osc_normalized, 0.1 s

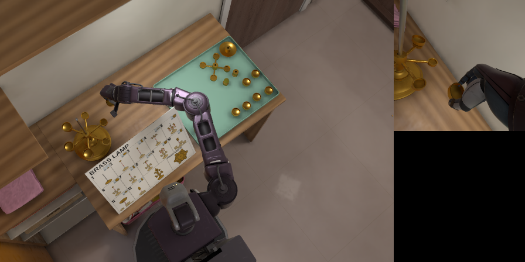R 636 -38 193, -1 0 -100, 92 39 -1, 21, tips 12 16 104, 12 61 105, 6 38 53, -8 34 48, -18 34 44. Base. Camera -15 79 1688, 23 -22 -95, -54 -84 6

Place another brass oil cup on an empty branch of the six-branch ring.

[0.040, 0.142, -0.003, 0.011, 0.003, 0.058, 0.85, 0.000, 0.000, 0.000, 0.000, 0.000, 0.000, 0.000, 0.000, 0.000, 0.000, 0.000, 0.000, 0.000, 0.000, 0.000, 0.000, 0.000, 0.000]
